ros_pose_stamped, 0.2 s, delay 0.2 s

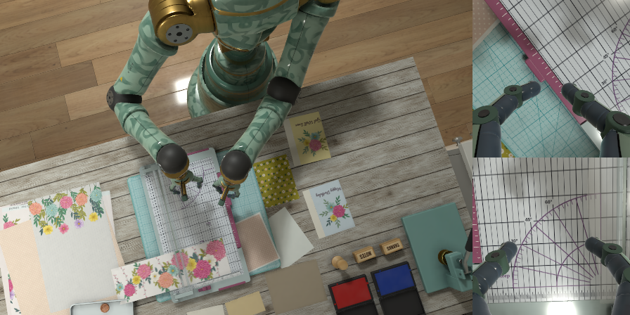R 400 -262 838, 38 0 -93, 0 -100 0, 46, tips 0 -29 96, 0 28 97. L 438 -172 838, 29 -24 -93, -65 -76 0, 14, tips 0 12 96, 0 -12 97. Camera 460 -160 1807, -11 4 -99, 28 96 1
right_pose: {position: {x: 0.4003, y: -0.2621, z: 0.8375}, orientation: {x: 0.982, y: 0.000, z: 0.191, w: 0.001}}
right_gripper: {position: 0.0461}
right_thumb: {thumb_x: 0.0000, thumb_y: -0.0289, thumb_z: 0.0964}
right_index: {index_x: 0.0000, index_y: 0.0281, index_z: 0.0970}
left_pose: {position: {x: 0.4382, y: -0.1720, z: 0.8375}, orientation: {x: 0.920, y: -0.341, z: 0.179, w: 0.066}}
left_gripper: {position: 0.0137}
left_thumb: {thumb_x: 0.0000, thumb_y: 0.0123, thumb_z: 0.0962}
left_index: {index_x: 0.0000, index_y: -0.0123, index_z: 0.0966}

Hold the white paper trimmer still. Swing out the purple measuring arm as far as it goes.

right_pose: {position: {x: 0.4146, y: -0.2540, z: 0.8106}, orientation: {x: 0.982, y: 0.000, z: 0.191, w: 0.001}}
right_gripper: {position: 0.0464}
right_thumb: {thumb_x: 0.0000, thumb_y: -0.0282, thumb_z: 0.0966}
right_index: {index_x: 0.0000, index_y: 0.0283, index_z: 0.0971}
left_pose: {position: {x: 0.4491, y: -0.1699, z: 0.8116}, orientation: {x: 0.922, y: -0.337, z: 0.179, w: 0.065}}
left_gripper: {position: 0.0037}
left_thumb: {thumb_x: 0.0000, thumb_y: 0.0073, thumb_z: 0.0962}
left_index: {index_x: 0.0000, index_y: -0.0073, index_z: 0.0966}
